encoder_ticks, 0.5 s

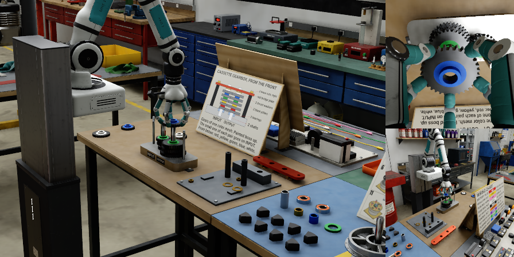R joints 12 16 139 1 24 -45, 394 -66 162, 0 0 -100, 84 54 1, 72, tips 0 -44 146, 43 -14 146, 26 36 146, -26 35 146, -41 -13 146. Torso joints 839. Base. Camera -803 -1834 817, 56 77 -31, 81 -59 2
2179,2231,3634,2055,2323,1537,72,0,-44,146,43,-14,146,26,36,146,-26,35,146,-41,-13,146,839,0,0,2048

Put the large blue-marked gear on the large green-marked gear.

2179,2290,3626,2056,2273,1536,57,0,-18,136,6,-2,130,5,5,130,-5,4,130,-5,-2,130,839,0,0,2048
